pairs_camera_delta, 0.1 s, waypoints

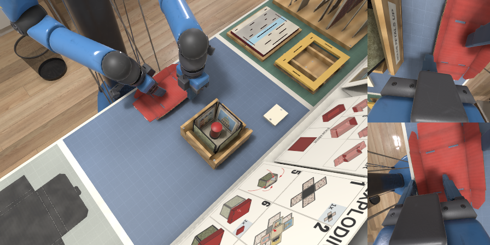R -102 -131 820, 33 7 94, 67 69 -28, 69. L 28 -94 783, 2 46 89, -67 -66 35, 0. Base. Camera 694, -1 -45 -89

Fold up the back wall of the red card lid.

R: position x=+0 y=+4 z=+6 rotation rx=+0.9 ry=-1.0 rz=+0.7 grip=+1 | L: position x=-10 y=-9 z=+7 rotation rx=+0.7 ry=-0.2 rz=+0.9 | base forward=+0 left=+0 turn_left=+0.0
